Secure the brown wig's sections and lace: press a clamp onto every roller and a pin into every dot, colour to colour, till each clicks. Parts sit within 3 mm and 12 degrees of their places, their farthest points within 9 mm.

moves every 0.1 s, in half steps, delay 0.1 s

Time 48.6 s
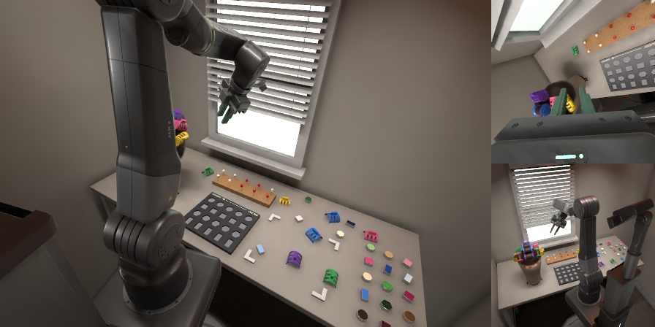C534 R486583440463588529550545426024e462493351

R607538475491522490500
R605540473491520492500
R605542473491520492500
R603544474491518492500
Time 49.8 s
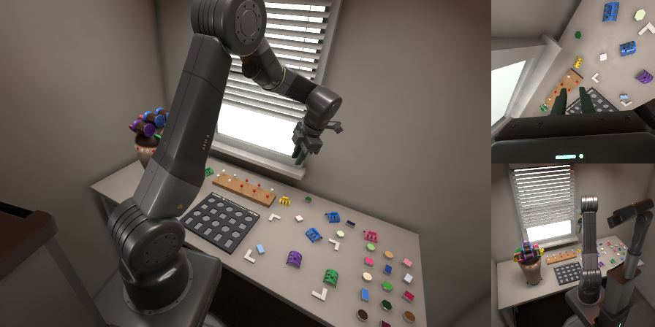C534 R553612423487597519521521405024e494506369

R590560473491510492500
R587564474491508492500
R586566475491506492500
R580570476491506492500
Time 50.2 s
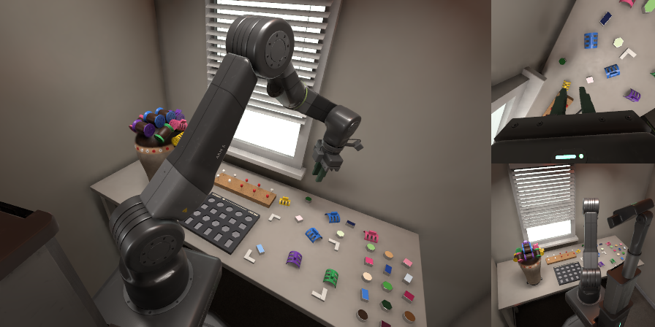C534 R573626417493599513515514402024e508517374

R576574477489504491500
R565574478489500491500
R547572484489500494500
R530558489493500496500
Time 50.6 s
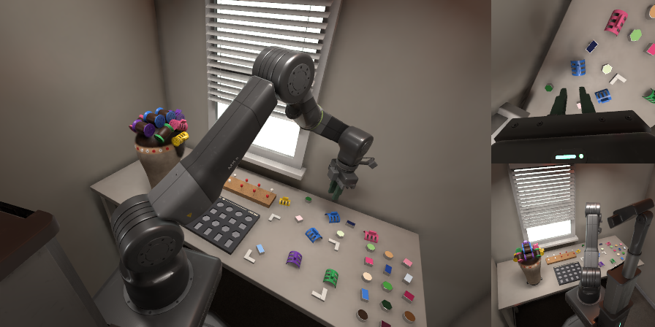C534 R590642412498600505513505401024e521530379

R514540493494498498500
R503522497
hold
R498500499
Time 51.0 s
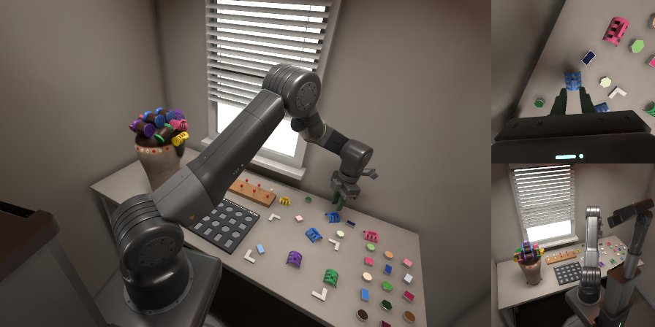C534 R594652411499600500514500401024e526537382

hold
hold
R498510499
R498524499
R498532499
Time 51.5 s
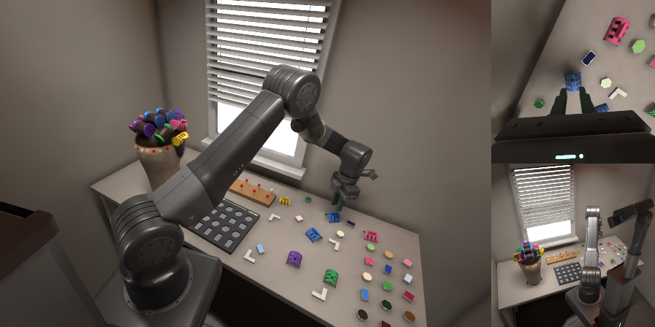C534 R595653411500600500514500401024e527538382

R500532500498500499500
R498528499
R497522500
R498510499
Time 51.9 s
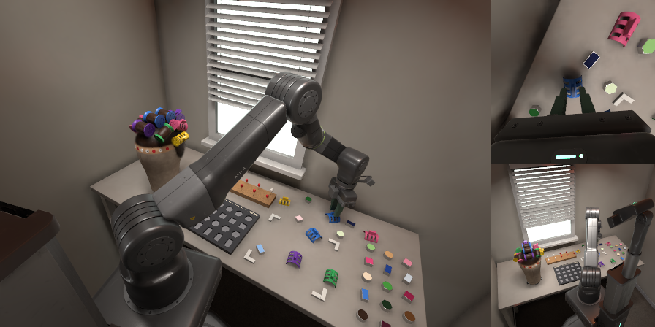C534 R595660411500600500514500401024e529542384

R498502499
hold
R498498499500500500476
hold
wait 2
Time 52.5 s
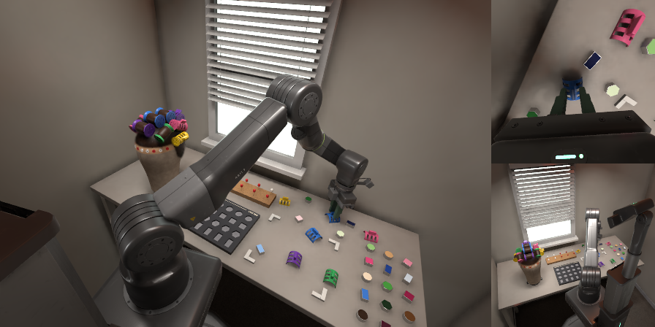C534 R595662411500600499514500401024e529543384

hold
hold
hold
hold
R496488499
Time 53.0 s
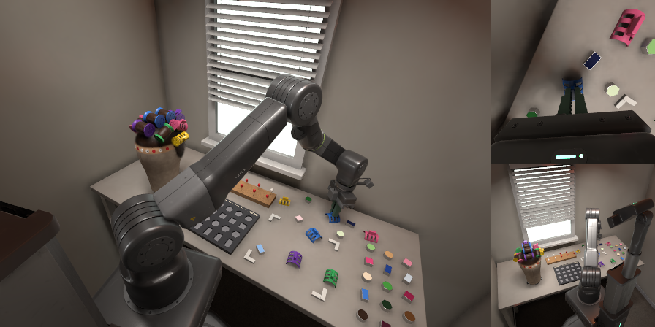C534 R595662411500600499514500401006e529543384

R494468498
R484444492501504498500
R466426485501506498500
R446418481500508500500
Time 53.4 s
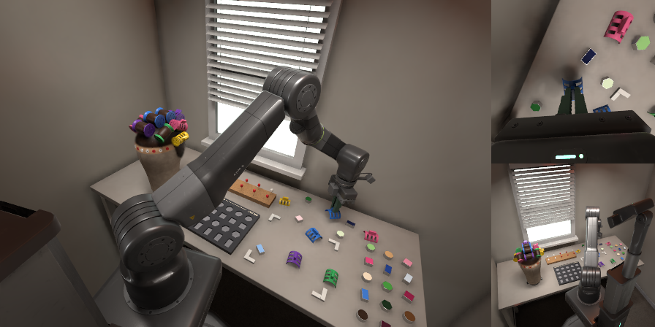C534 R593654410501600500512500401006e527538383

R430420481498510499500
R422424484498510499500
R415428486500510500500
R414432488500510500500
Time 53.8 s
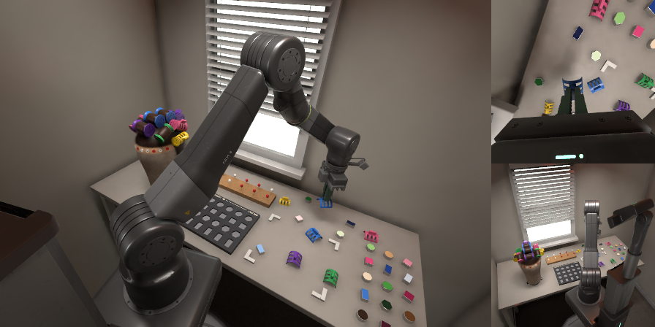C534 R578637406502600500506500400006e513522377

R411436491501508498500
R410438493501508498500
R409438494500508500500
R407440496500508500500
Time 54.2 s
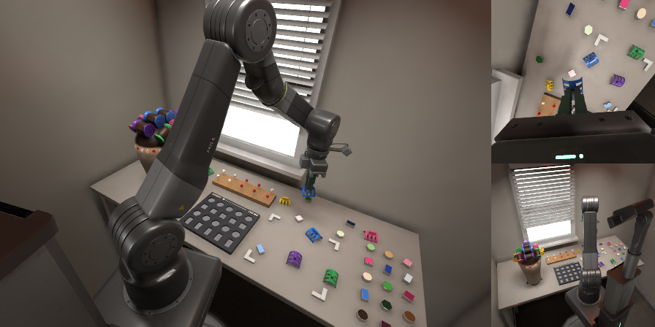C534 R559624405503600500499500400006e497508369

R406442497500508500500
R405442499500508500500
R405444502501508498500
R405444504501508498500
